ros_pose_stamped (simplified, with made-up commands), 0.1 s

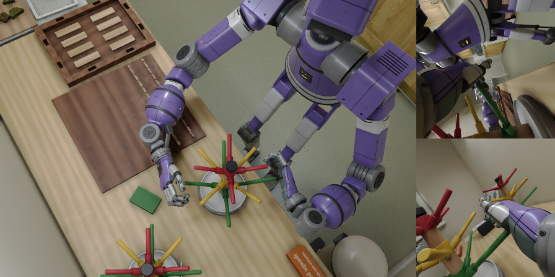R 570 27 131, -32 92 -22, 87 38 31, 0, tips 64 95 79, 23 80 105, 4 84 111, -13 78 106. L 372 119 110, 32 -88 -36, 91 39 -13, 0, tips 65 -96 80, 23 -81 105, 5 -84 111, -13 -78 106. Base. Camera 817 237 1266, -32 -25 -92, -72 69 6
right_pose: {position: {x: 0.5700, y: 0.0267, z: 0.1307}, orientation: {x: -0.343, y: -0.703, z: -0.438, w: 0.444}}
right_gripper: {position: 0.0000}
right_thumb: {thumb_x: 0.0640, thumb_y: 0.0954, thumb_z: 0.0794}
right_index: {index_x: 0.0230, index_y: 0.0802, index_z: 0.1048}
right_middle: {middle_x: 0.0045, middle_y: 0.0840, middle_z: 0.1110}
right_ring: {ring_x: -0.0132, ring_y: 0.0785, ring_z: 0.1059}
left_pose: {position: {x: 0.3722, y: 0.1190, z: 0.1098}, orientation: {x: 0.423, y: 0.707, z: -0.357, w: 0.440}}
left_gripper: {position: 0.0000}
left_thumb: {thumb_x: 0.0645, thumb_y: -0.0956, thumb_z: 0.0797}
left_index: {index_x: 0.0231, index_y: -0.0807, index_z: 0.1046}
left_middle: {middle_x: 0.0045, middle_y: -0.0840, middle_z: 0.1107}
left_ring: {ring_x: -0.0133, ring_y: -0.0783, ring_z: 0.1056}
base: {forward: 0.0000, left: 0.0000, turn_left: 0.000}

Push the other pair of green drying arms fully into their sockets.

right_pose: {position: {x: 0.5690, y: 0.0311, z: 0.1174}, orientation: {x: -0.344, y: -0.703, z: -0.437, w: 0.443}}
right_thumb: {thumb_x: 0.0642, thumb_y: 0.0963, thumb_z: 0.0793}
right_index: {index_x: 0.0226, index_y: 0.0802, index_z: 0.1052}
right_middle: {middle_x: 0.0044, middle_y: 0.0847, middle_z: 0.1117}
right_ring: {ring_x: -0.0132, ring_y: 0.0782, ring_z: 0.1059}
left_pose: {position: {x: 0.3724, y: 0.1124, z: 0.0871}, orientation: {x: 0.468, y: 0.681, z: -0.344, w: 0.445}}
left_thumb: {thumb_x: 0.0644, thumb_y: -0.0956, thumb_z: 0.0791}
left_index: {index_x: 0.0235, index_y: -0.0805, index_z: 0.1046}
left_middle: {middle_x: 0.0045, middle_y: -0.0848, middle_z: 0.1113}
left_ring: {ring_x: -0.0135, ring_y: -0.0781, ring_z: 0.1061}
base: {forward: 0.0000, left: -0.0001, turn_left: 0.000}
